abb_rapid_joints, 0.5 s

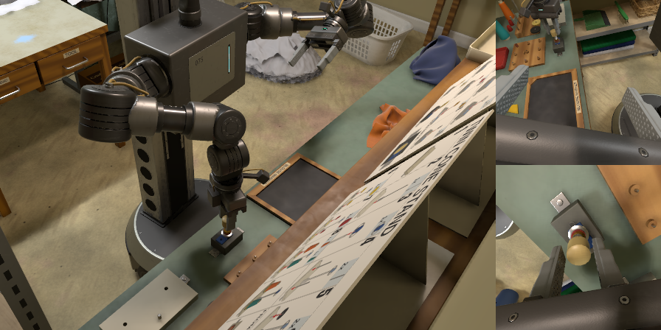R joints 132 46 -130 119 -70 20 -85, 457 -349 93, 0 0 -100, 88 -47 0, 33. L joints 86 43 -39 125 -65 32 -104, 397 89 309, -9 -87 -48, -89 29 -36, 110. Torso joints 581. Base. Camera 913 -952 980, -41 61 -68, 81 58 4
T_ROB_R: MoveAbsJ [131.6,45.7,-129.9,118.8,-70.0,20.4,-85.5], vmax, fine, tool0;
T_ROB_R: g_MoveTo 33.2;
T_ROB_L: MoveAbsJ [86.2,42.9,-38.5,124.8,-65.0,31.8,-103.8], vmax, fine, tool0;
T_ROB_L: g_MoveTo 110.0;
Set_torso [581.4];
Set_base [0.0,0.0,0.0];

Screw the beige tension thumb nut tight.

T_ROB_R: MoveAbsJ [131.6,45.7,-129.8,118.8,-70.0,20.5,-85.3], vmax, fine, tool0;
T_ROB_R: g_MoveTo 20.2;
